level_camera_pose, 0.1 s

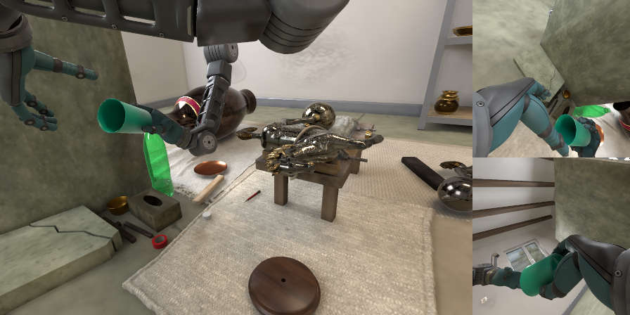R -256 127 582, -34 -26 -90, -72 -55 43, 59, tips 15 11 124, 21 86 125, 4 85 125, -12 80 122. L -312 45 449, 27 53 80, 83 -56 9, 96, tips 15 12 123, 21 -106 124, 4 -106 125, -13 -107 122. Base. Camera 546, -3 39 92, 100 7 0
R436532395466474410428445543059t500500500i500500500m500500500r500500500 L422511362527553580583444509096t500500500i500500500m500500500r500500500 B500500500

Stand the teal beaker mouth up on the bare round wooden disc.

R432528390463464414430451551044t501511499i500494500m500494499
